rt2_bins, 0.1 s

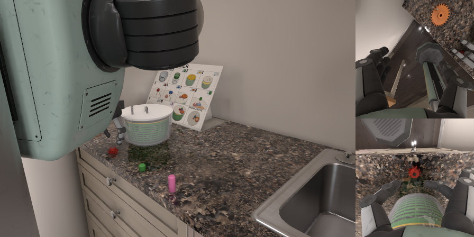R 425 93 51, 0 0 -100, 45 89 0, 50, tips 0 -40 139, 23 99 133, 0 28 131, -23 102 129. L 446 362 209, 0 2 -100, 9 -100 -2, 109, tips 0 64 145, 23 -63 147, 0 -62 147, -23 -63 147. Base. Camera -290 -370 386, 91 28 -31, 29 -96 -2

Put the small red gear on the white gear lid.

0 128 128 128 128 128 128 178 128 131 128 128 128 128 128 126 128 128 128 128 128 128 128 128 128 128 33 128 128 128 128 128 128 128 128 128 128 128 128 128 128 128
